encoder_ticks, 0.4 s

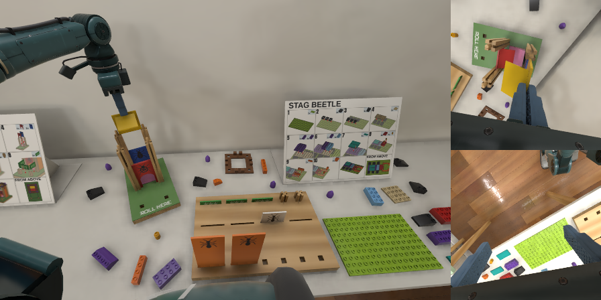R joints 38 111 -32 133 -73 83 -150, 271 -388 281, 1 1 -100, 0 100 1, 110. L joints 108 56 -107 65 100 -93 -41, 528 456 283, -1 0 -100, 74 67 -1, 3. Torso joints 408. Base. Camera 110 23 583, 72 20 -66, 27 -96 0
2482,3315,1679,3564,1222,2998,339,110,3276,2690,832,2789,3185,992,1586,3,408,0,0,2048

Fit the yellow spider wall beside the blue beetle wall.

2482,3315,1679,3564,1221,2998,339,110,3265,2693,832,2794,3183,1002,1588,0,408,0,0,2048
